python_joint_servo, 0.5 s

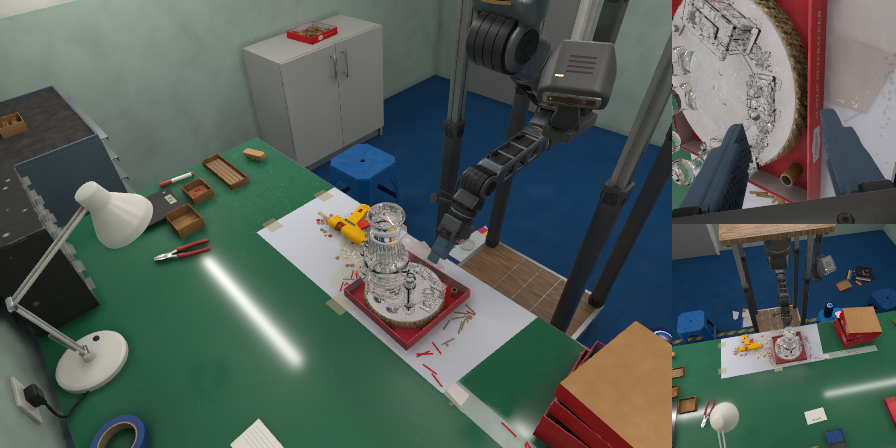R joints 6 -56 -5 140 -6 -52 -101, 469 12 76, 54 -5 -84, -83 -18 -53, 55. Torso joints 474. Camera 1151 501 930, -44 -61 -66, -76 65 -9
arm.servo_j([0.101, -0.974, -0.091, 2.452, -0.111, -0.904, -1.771])
arm.gripper.move(0.055)
torso.move(0.474)

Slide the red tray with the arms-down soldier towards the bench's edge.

arm.servo_j([0.058, -0.986, 0.027, 2.435, 0.116, -0.835, -1.729])
arm.gripper.move(0.086)
torso.move(0.476)
